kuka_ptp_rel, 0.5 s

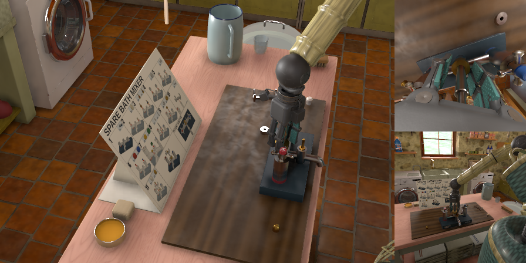R joints 151 14 29 115 -33 -49 91, 633 -70 975, 0 0 -100, -73 -69 0, 46. Torso joints 516. Base. Camera 796 1008 1925, 6 -75 -65, -100 -7 0

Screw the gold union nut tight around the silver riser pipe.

PTP_REL {A1 -7.10, A2 9.22, A3 10.74, A4 0.10, A5 -13.86, A6 -8.20, A7 -45.76}
